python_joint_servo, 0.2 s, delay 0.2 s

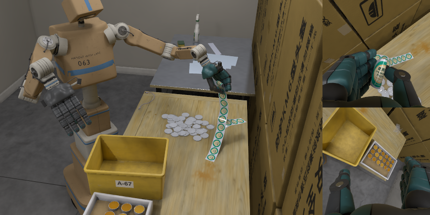R joints 58 41 78 52 -105 24, 706 -326 483, 46 25 -85, 88 -19 43, 156, tips 0 -96 181, 43 93 184, 14 93 184, -14 93 184, -43 93 184. L joints 25 57 88 38 -76 101, 648 591 329, 60 26 -76, 18 -96 -19, 0, tips 0 12 179, 43 -9 183, 14 -10 183, -14 -10 183, -43 -9 183. Torso joints 588. Camera 1900 -667 1301, -71 46 -53, 55 83 -1
right.servo_j([1.017, 0.720, 1.357, 0.915, -1.827, 0.412])
right.gripper.move(0.156)
right.move_thumb(0.000, -0.096, 0.181)
right.move_index(0.043, 0.093, 0.184)
right.move_middle(0.014, 0.093, 0.184)
right.move_ring(-0.014, 0.093, 0.184)
right.move_little(-0.043, 0.093, 0.184)
left.servo_j([0.437, 0.994, 1.537, 0.669, -1.331, 1.765])
left.gripper.move(0.000)
left.move_thumb(0.000, 0.012, 0.179)
left.move_index(0.043, -0.009, 0.183)
left.move_middle(0.014, -0.010, 0.183)
left.move_ring(-0.014, -0.010, 0.183)
left.move_little(-0.043, -0.009, 0.183)
torso.move(0.588)

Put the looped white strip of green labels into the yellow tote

right.servo_j([1.022, 0.763, 1.350, 0.911, -1.831, 0.411])
left.servo_j([0.639, 1.026, 1.507, 0.752, -1.491, 1.559])
left.move_thumb(0.000, -0.006, 0.170)
left.move_index(0.043, -0.002, 0.180)
left.move_middle(0.014, -0.002, 0.180)
left.move_ring(-0.014, -0.002, 0.180)
left.move_little(-0.043, -0.002, 0.180)
